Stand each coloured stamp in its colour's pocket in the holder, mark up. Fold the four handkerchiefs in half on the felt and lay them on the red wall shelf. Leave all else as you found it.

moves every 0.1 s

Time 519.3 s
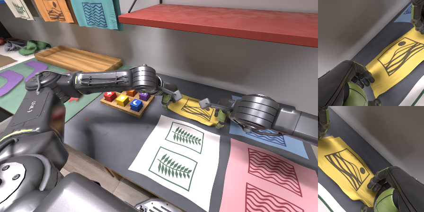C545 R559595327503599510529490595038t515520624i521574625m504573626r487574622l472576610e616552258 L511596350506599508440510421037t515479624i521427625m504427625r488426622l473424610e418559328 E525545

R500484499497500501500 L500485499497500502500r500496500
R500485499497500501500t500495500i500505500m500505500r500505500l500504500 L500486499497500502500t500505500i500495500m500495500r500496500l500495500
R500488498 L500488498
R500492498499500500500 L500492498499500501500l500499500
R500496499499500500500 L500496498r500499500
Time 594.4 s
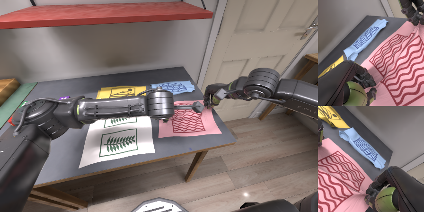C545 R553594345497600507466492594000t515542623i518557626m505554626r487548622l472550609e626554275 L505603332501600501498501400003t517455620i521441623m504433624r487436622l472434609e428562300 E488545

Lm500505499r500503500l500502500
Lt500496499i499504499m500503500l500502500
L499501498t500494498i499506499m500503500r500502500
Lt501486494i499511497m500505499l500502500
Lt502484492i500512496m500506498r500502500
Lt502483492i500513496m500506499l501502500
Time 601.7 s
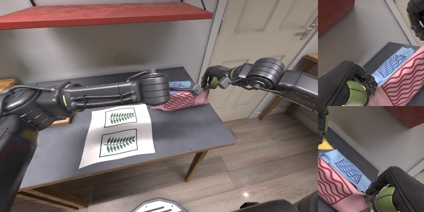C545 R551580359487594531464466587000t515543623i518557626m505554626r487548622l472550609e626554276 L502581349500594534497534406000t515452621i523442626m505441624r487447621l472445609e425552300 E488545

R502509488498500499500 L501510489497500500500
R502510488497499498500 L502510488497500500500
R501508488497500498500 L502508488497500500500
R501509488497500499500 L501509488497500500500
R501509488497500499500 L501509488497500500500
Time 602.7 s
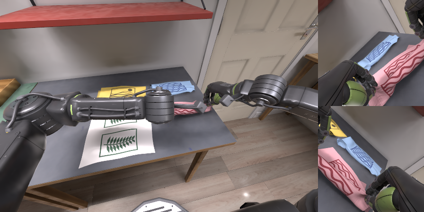C545 R553592346492598520463478590000t515543623i518557626m505554626r487548622l472550609e628554269 L504593336500598522497522402000t515452621i523442626m505441624r487447621l472445609e427558300 E488545

R502507487496500499500 L502508487497500500500
R502507486496500498500 L502507486496500500500
R502507486497500498500 L502507487496500500500e504501501
R502507487497500499500 L502507487497500500500
R501506487497500499500 L502506486497500500500
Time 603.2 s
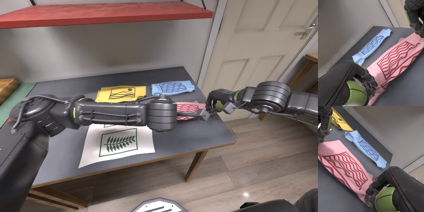C545 R555596339494599514462485591000t515543623i518557626m505554626r487548622l472550609e629553266 L506597329500599515497515401000t515452621i523442626m505441624r487447621l472445609e429559301 E488545

R501505486497500498500 L502505486496500500500
R502504485496500498500 L502505486496500500500
R502503486496500499500 L502504486496500500500
R502502487497500499500 L502502487497500500500
R501501489498500499500 L501501489498500500500
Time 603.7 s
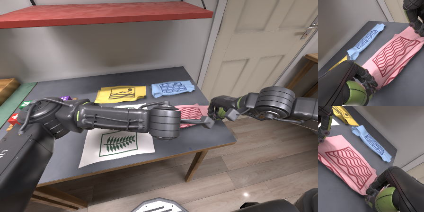C545 R556599331496600508462492592000t515543623i518557626m505554626r487548622l472550609e630552262 L507600322500600508497508400000t515451621i523442626m505441625r487447621l472445609e431562301 E488545

R501500493498500499500 L501500493498500500500
R500500497 L500500496
hold
hold
L499499500
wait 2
L499500500
R499499500
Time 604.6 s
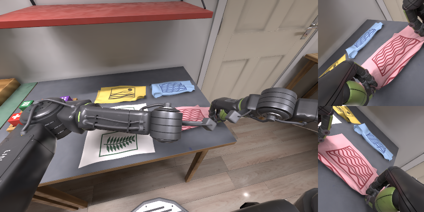C545 R556600330497600506462493592000t515543623i518557626m505554626r487548622l472550609e630552261 L508601320500600507497507400000t515451621i523442626m505441625r487447621l472445609e432562301 E488545

L499500500
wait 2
Lm500507497
Lt502490495i497511495m500503498r500496501l500496500
Lt501509501i498499498m500496500r500489501l499490500
Lt500523504i498490500m500490501r501490500l500487500
Lt501526504i499489500m500490501r500488500
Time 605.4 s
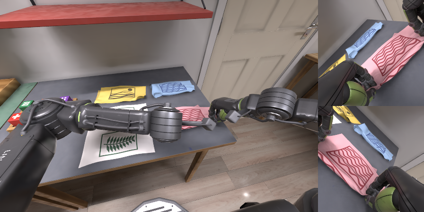C545 R556600330497600506462493592000t515543623i518557626m505554626r487548622l472550609e630552262 L508601320500600507497507400006t515459622i521440624m504437625r488438622l472436609e432562301 E488545

Lm500493501r500492500l501492500
Lt500507500m500498500
Lt500501500i500499500
hold
hold
L500497500t500501500i500499500m500498500r500498500l500498500e500493501
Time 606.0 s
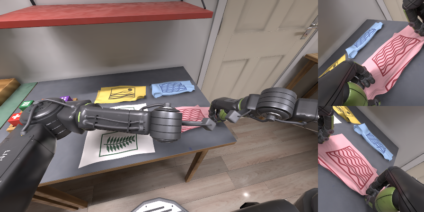C545 R556600330497600506462493592000t515543623i518557626m505554626r487548622l472550609e630552262 L508601320500600507497507400031t515476624i521430625m504431625r487431622l473428609e432562301 E488545

L500494500499500500500t500504500i500496500m500496500r500495500l500495500e502489501
L499492500498500500500m500496500e501487501
L499492500498500499500t500505500i500495500m500495500r500495500l500495500e499486501
L499494501498500500500
L499494501498500500500t500504500i500496500m500496500r500496500l500496500
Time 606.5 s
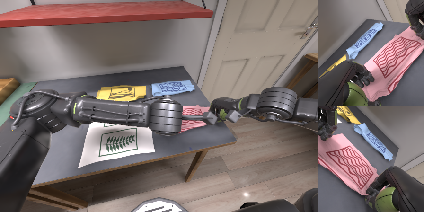C545 R556599330497600506462494592000t515543623i518557626m505554626r487548622l472550609e630552262 L508597321500600504498504400042t515481624i521425625m504425625r487424622l472422609e431556301 E488545

L500494502t500503500
L499495503499500500500t500504500i500497500m500497500r500497500l500497500
L499496503498500500500
L500497502
hold
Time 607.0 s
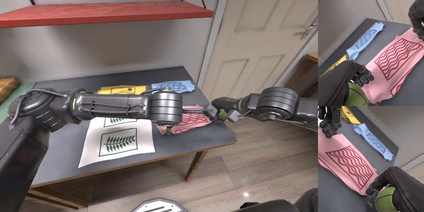C545 R556599330497600506462493592000t515543623i518557626m505554626r487548622l472550609e630552262 L508595322500600501498501400049t515485624i521421625m504421625r487421622l472419610e431555301 E488545

hold
L499499499
hold
L499499500i500499500m500499500r500499500l500499500
L498500503
L497501506t500502500i500498500m500498500r500498500l500498500
L497502508
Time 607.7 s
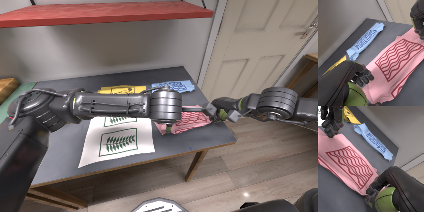C545 R556599330497600506462493592000t515543623i518557626m505554626r487548622l472550609e630552262 L508595324500600501498501400051t515486624i521420625m504420625r487420622l472417610e431555301 E488545

L497503508
L497504506
L498505503
L499506501
L499506500
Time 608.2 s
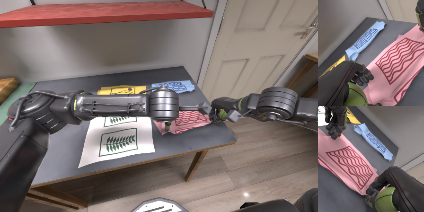C545 R556599330497600506462493592000t515543623i518557626m505554626r487548622l472550609e630552262 L507598327500600501497501400054t515488624i521419625m504419625r487419622l472416610e430557301 E488545

L499506500499500500500
L499505500
hold
hold
hold
L499500499
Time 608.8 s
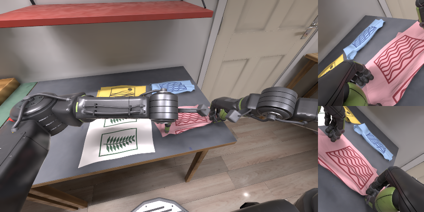C545 R556599330497600506462493592000t515543623i518557626m505554626r487548622l472550609e630552262 L507601327500600500497500400054t515488624i521419625m504419625r487419622l472416610e430558301 E488545

L499501499
L500501499
L500501499
L499502499
L499502499
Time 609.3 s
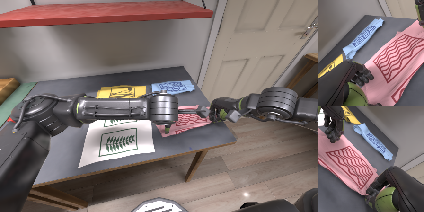C545 R556599330497600506462493592000t515543623i518557626m505554626r487548622l472550609e630552262 L507602327500600500497500400054t515488624i521419625m504419625r487419622l472416610e430559301 E488545

L499502499
L499503499
hold
L499502499t501499500
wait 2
Lt501496500i500502500m500501500r500506500l500506500
Lt501492500i500504500m500502500
Lt501487499i500506500m500503500
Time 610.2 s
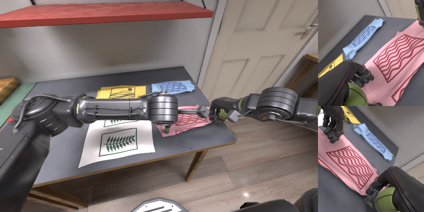C544 R556599330497600506462493592000t515543623i518557626m505554626r487548622l472550609e630552262 L507602327500600500497500400051t515486624i521421625m504419625r487424622l472422610e430559301 E488545

Lm500504500l500502500
L499502500t501486498i500507499m500505499r500502500l500503500
Lt500492499m500505500r500504500l500504500
Lt500497500m500505500r500505500l500505500
Lt500502500r500505500l500505500
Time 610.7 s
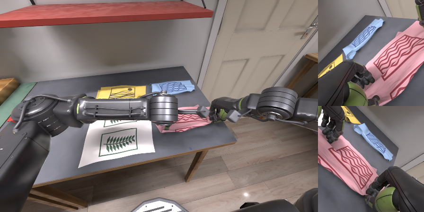C545 R556599330497600506462493592000t515543623i518557626m505554626r487548622l472550609e630552261 L507602327500600500498500400031t516472623i521429624m504424625r487429622l472427610e430559301 E488545

L499502498r500504500
Lt500503501i500500501
L499503498t500503501
Lt500503501
Li500499500
L499502498t500505500i500498500r500497500l500498500
Lt499506500i500497500m500500501r500494500l500495500
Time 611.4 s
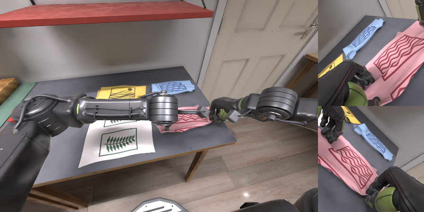C545 R556599330497600506462493592000t515543623i518557626m505554626r487548622l472550609e630552262 L507602327500600500498500400034t515476624i521428625m504426625r487430622l472428610e430559301 E488545

Lt499506501r500494500l500494500
Lt500502501i500499500m500502500r500498500l501497500
L499503498m500501500r500504500l501503500
Lt500495500i500503500r500505500l500505500
L499502499t501492499i500504500m500502500
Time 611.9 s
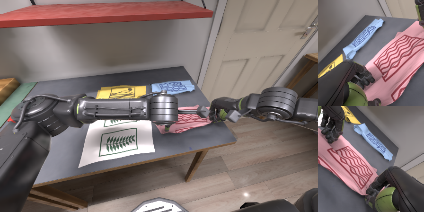C544 R556599330497600506462493592000t515543623i518557626m505554626r487548622l472550609e630552262 L507602327500600500497500400036t515478624i521428625m504426625r487430622l472428610e430559301 E488545

Lt501487497i500507499m500504499r500502500l500503500
Lt501486497i500507499m500505499r500502500
Lt501487496i500508498m500506499r500503500l500503500
L499502498t500493498m500505500r500503500
Lt500499500i500503500r500503500l500503500
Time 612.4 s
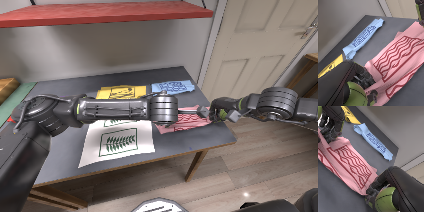C545 R556599330497600506462493592000t515543623i518557626m505554626r487548622l472550609e630552262 L507602327500600500498500400012t516461620i521437623m504431624r487434622l472432610e430559301 E488545

Lt499504502i500499501l500503500
L499502498t499506502r500502500
Lt499505502m500501501r500502500l500502500
Lt500505502i500498501r500502500l500502500
Lt500504501
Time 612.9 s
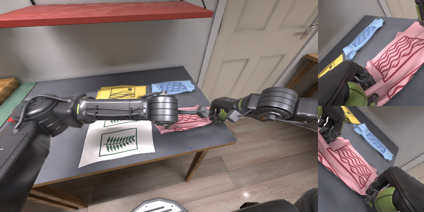C545 R556599330497600506462493592000t515543623i518557626m505554626r487548622l472550609e630552262 L507602327500600501497501400019t515468623i521436625m504432625r487437622l472436610e430559301 E488545

L499503498t500503501r500501500
Lr500501500l500501500
Lt500502501
Lt500498500i500501500m500502500
L499502498t501493498i500503499m500503499r500501500
Lt501489497i500506499m500505500
Lt501491498i500505499l501501500
Lt501488496i500507498m500505499r500501500
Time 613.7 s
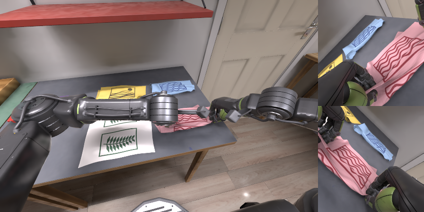C545 R556599330497600506462493592000t515543623i518557626m505554626r487548622l472550609e630552261 L507602327500600500498500400005t516459621i521441624m504437624r487439622l472437610e430559301 E488545

L499502498t502481492i500511496m500507498r500502500l500502500
Lt502482492i499511496m500507498r500503500l500503500
L499502499i499512496
Lt502483492i499513496m500505499r500502500l500502500
Lr500502500l500502500
Lt502482491i500514495m500506498r500502500
Lt502481491i500514495r500502500l500502500
Lm501506498r500502500
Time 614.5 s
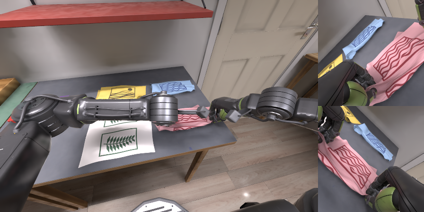C544 R556599330497600506462493592000t515543623i518557626m505554626r487548622l472550609e630552262 L507602327500600500498500400000t517455621i521442624m504442624r488444622l472442610e430559301 E488545

Li499515495
Lt501480490m501506498l500501500
Lr500501500l500502500
Li499516494m500507498
R499497501501500500500 L499500498500500500500r500501500
R499494503 L499497498501500500500t502479490r500501500
R499491505 L500492499503500500500t501478489m500506497r500501500l500501500
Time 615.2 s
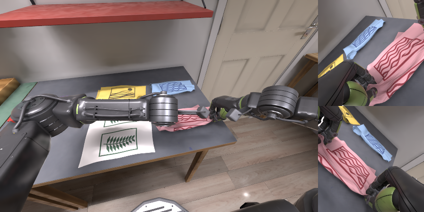C545 R556598331497600507462493592000t515543623i518557626m505554626r487548622l472550609e630552262 L507601327500600502498502400000t518455621i522442625m504446624r488446622l472445610e430559301 E488545

R498489505501500500500 L500487499503500500500m500505498r500502500
R498488506 L499485499503500500500i497517493l500501500
R498489505501501500500 L499485499504500500500
R499491504 L499489499503500500500i498518493
R499494503 L500492499502500500500
